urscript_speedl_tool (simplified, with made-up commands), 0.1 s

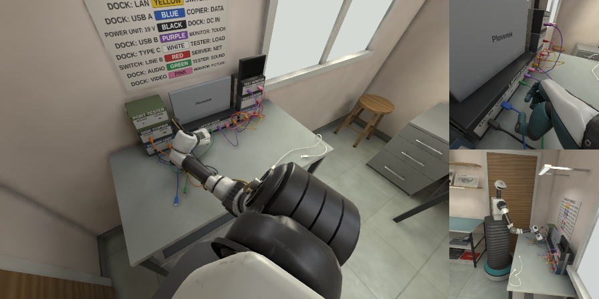R -129 632 622, -29 85 44, 79 -5 62, 13, tips 17 27 107, 17 67 108, 7 43 75, -10 40 66, -21 39 60. Base. Head -56 48. Camera 1496, 1 75 66, 100 -1 0

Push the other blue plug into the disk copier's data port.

speedl(in_tool([-0.076, -0.049, -0.093, 0.61, -0.06, -0.90]), a=5)
rq_move(221)
set_thumb([0.000, 0.000, 0.000])
set_index([0.000, 0.000, 0.000])
set_middle([0.000, 0.000, 0.000])
set_ring([0.000, 0.000, 0.000])
set_little([0.000, 0.000, 0.000])
set_base([0.000, 0.000, 0.00])
set_head([0.00, 0.00])
